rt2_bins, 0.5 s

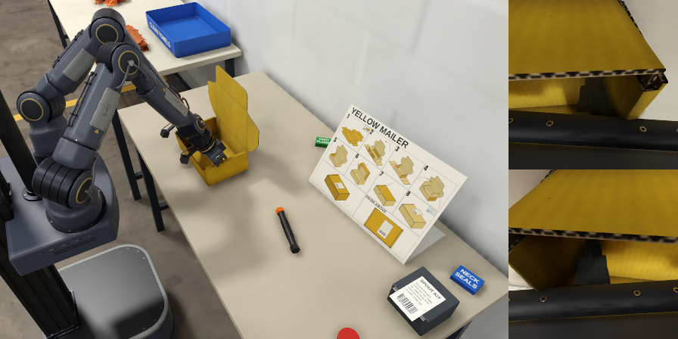R 551 -98 23, 44 -16 -88, -3 98 -19, 0. L 543 112 24, 46 13 -88, -1 99 14, 0. Base. Camera 132 -1071 972, 36 65 -67, 88 -48 0

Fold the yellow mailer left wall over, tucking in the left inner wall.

0 128 134 127 129 128 128 255 128 122 127 128 128 128 255 128 128 128
